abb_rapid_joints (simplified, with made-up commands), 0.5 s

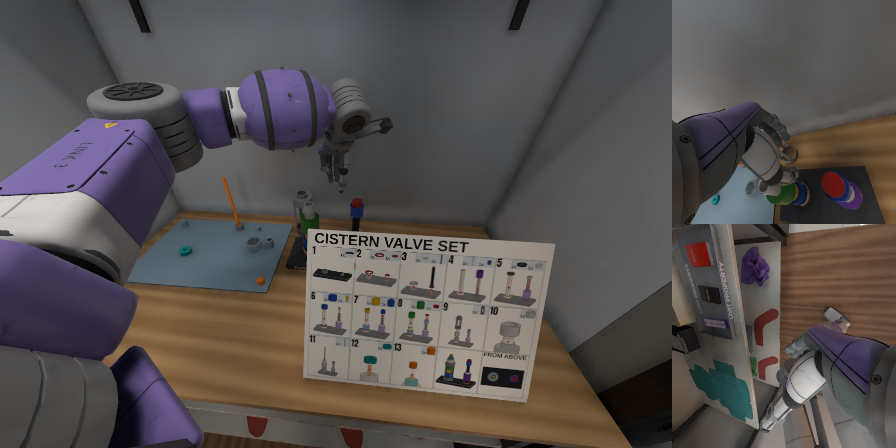R joints -22 30 -10 104 -100 42 -117, 140 -107 677, 11 99 -12, 17 -14 -97, 96, tips 15 -12 123, 21 106 124, 4 106 125, -13 107 122. L joints 131 52 -104 87 63 -87 88, 598 356 1065, 0 -1 -100, -60 -80 1, 44, tips 15 -18 124, 24 -77 125, 6 -77 125, -10 -40 66. Torso joints 442. Base. Head 35 37. Camera 153 50 1339, 65 45 -61, 57 -82 0
T_ROB_R: MoveAbsJ [-21.7,30.1,-9.7,103.7,-100.1,42.1,-116.5], v10, fine, tool0;
T_ROB_R: g_MoveTo 96.0;
T_ROB_R: Set_thumb [15.0,-12.0,123.1];
T_ROB_R: Set_index [21.1,105.7,124.2];
T_ROB_R: Set_middle [4.0,106.4,125.3];
T_ROB_R: Set_ring [-12.5,106.7,121.6];
T_ROB_L: MoveAbsJ [131.1,52.0,-104.3,87.4,63.5,-87.5,88.2], v10, fine, tool0;
T_ROB_L: g_MoveTo 44.1;
T_ROB_L: Set_thumb [15.1,-17.6,124.1];
T_ROB_L: Set_index [24.1,-76.6,125.4];
T_ROB_L: Set_middle [6.3,-76.7,125.4];
T_ROB_L: Set_ring [-10.2,-40.3,66.0];
Set_torso [442.0];
Set_base [0.0,0.0,0.0];
Set_head [34.9,37.4];

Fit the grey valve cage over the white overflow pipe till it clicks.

T_ROB_R: MoveAbsJ [-21.6,30.0,-9.7,103.4,-100.0,42.1,-116.7], v10, fine, tool0;
T_ROB_R: Set_thumb [14.9,-12.0,123.1];
T_ROB_R: Set_index [21.1,105.6,124.3];
T_ROB_R: Set_middle [3.9,106.3,125.3];
T_ROB_R: Set_ring [-12.6,106.7,121.6];
T_ROB_L: MoveAbsJ [125.6,53.5,-104.1,69.7,61.3,-81.9,83.5], v300, fine, tool0;
T_ROB_L: g_MoveTo 44.4;
T_ROB_L: Set_thumb [15.2,-17.3,124.1];
T_ROB_L: Set_index [24.1,-76.8,125.4];
T_ROB_L: Set_middle [6.3,-76.8,125.4];
T_ROB_L: Set_ring [-10.2,-40.3,66.1];
Set_torso [442.9];
